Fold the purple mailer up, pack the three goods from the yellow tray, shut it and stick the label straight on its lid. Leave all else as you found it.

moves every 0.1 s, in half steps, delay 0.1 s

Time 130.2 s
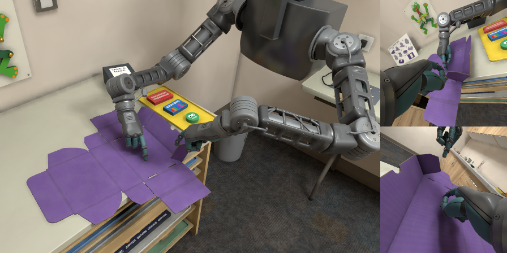C538 R471686456505599489539488409000t533578594i529610621m505541564r490538559e499656559 L518661425495600506597506478000t533422595i529390621m506460564r490463559e630633423

L465524411516470493500
L464522413516470493500
L466524414515468494500
L466532421515472494500
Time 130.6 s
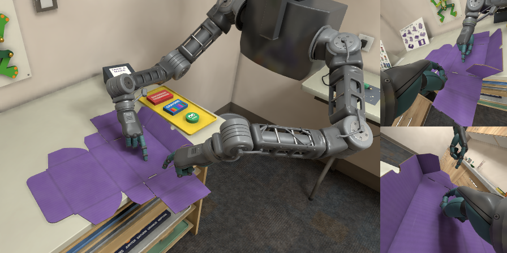C538 R471686456505599489539488409000t533578594i529610621m505541564r490538559e499656559 L511665406497598518600503499000t533422595i529390622m506460564r490463559e618632425

L471546433512476495500
Ri497481505 L481576461506484497500e459506516
L494594487e481522517
L503574502e496520511
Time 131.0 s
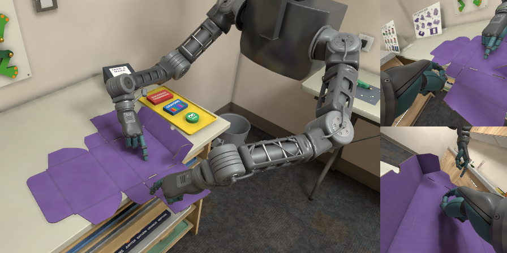C538 R471686456504599489539488409000t533578594i529610621m505541564r490538559e499656559 L505677395497597525599500514000t533422595i529390622m506460564r490463559e609633428

Le500510504
hold
hold
hold
